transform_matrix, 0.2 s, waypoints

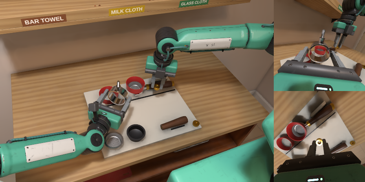R 587 -78 113, 0 1 -100, -50 -87 0, 23. L 572 92 119, 73 -68 -1, -68 -73 1, 81. Base. Camera 43 282 759, 61 -31 -73, -37 -93 8
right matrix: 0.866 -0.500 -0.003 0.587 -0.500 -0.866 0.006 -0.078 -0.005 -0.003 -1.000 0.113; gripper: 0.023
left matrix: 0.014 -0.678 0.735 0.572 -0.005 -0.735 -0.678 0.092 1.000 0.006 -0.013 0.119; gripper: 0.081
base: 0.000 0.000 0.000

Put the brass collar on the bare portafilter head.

right matrix: 0.866 -0.500 -0.004 0.586 -0.500 -0.866 0.005 -0.047 -0.006 -0.002 -1.000 0.158; gripper: 0.000
left matrix: 0.013 -0.678 0.735 0.572 -0.003 -0.735 -0.678 0.093 1.000 0.006 -0.012 0.119; gripper: 0.071
